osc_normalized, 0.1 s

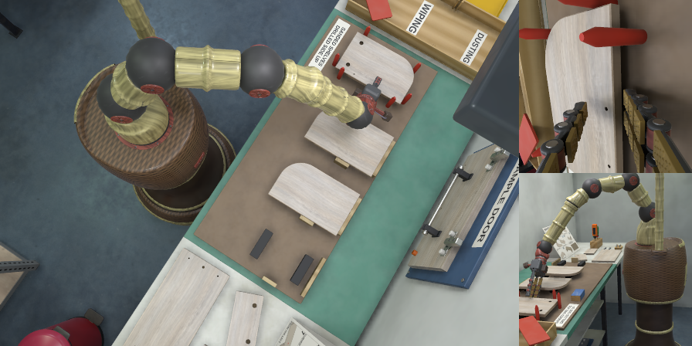R 599 514 61, 3 71 -71, -3 -71 -71, 42. Base. Camera 534 -159 1417, -9 16 -98, 87 49 0

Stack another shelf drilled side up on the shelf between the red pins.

[-0.002, -0.025, 0.027, 0.000, 0.000, 0.000, 0.36, 0.000, 0.000, 0.000]
